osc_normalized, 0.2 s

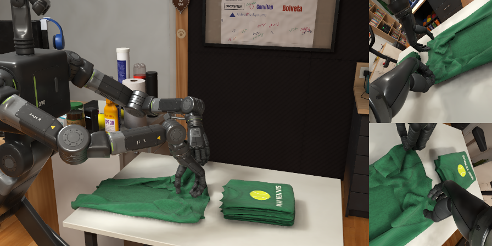R 594 -12 870, -19 -22 -96, 75 60 -29, 36, tips 15 22 124, 21 72 125, 4 72 125, -13 73 122, -28 75 109. L 572 166 888, 8 3 -100, -37 93 0, 0, tips 16 -45 122, 21 -57 126, 4 -53 124, -13 -48 122, -27 -50 110. Base. Camera 982 -1191 1531, -30 90 -32, 95 32 0

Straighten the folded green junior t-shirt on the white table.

[-0.026, -0.034, 0.086, 0.008, -0.016, 0.094, 0.23, 0.000, 0.000, 0.000, 0.000, 0.000, 0.000, 0.000, 0.000, 0.000, 0.000, 0.000, 0.000, 0.000, 0.000, 0.000, 0.000, 0.000, 0.000, 0.000, 0.000, 0.000, 1.00, 0.000, 0.000, 0.000, 0.000, 0.000, 0.000, 0.000, 0.000, 0.000, 0.000, 0.000, 0.000, 0.000, 0.000, 0.000, 0.000, 0.000, 0.000]
